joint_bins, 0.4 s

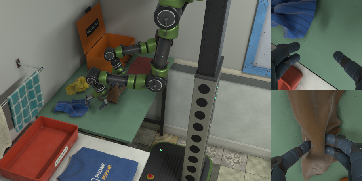R joints -25 14 68 15 -111 26, 450 -27 55, 11 0 -99, 99 0 11, 20, tips 0 -18 144, 12 20 145, -12 19 145. L joints 8 0 91 11 -108 11, 480 252 93, 38 0 -93, -87 -34 -36, 59, tips 0 39 146, 12 -38 146, -12 -38 146. Torso joints 789. Base. Camera -278 1647 1401, 27 -75 -60, -94 -34 1

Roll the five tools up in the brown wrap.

126 120 151 124 123 132 48 128 126 129 128 130 129 128 130 129 128 128 128 128 128 128 121 128 128 128 128 128 128 128 128 128 128 128 128 128
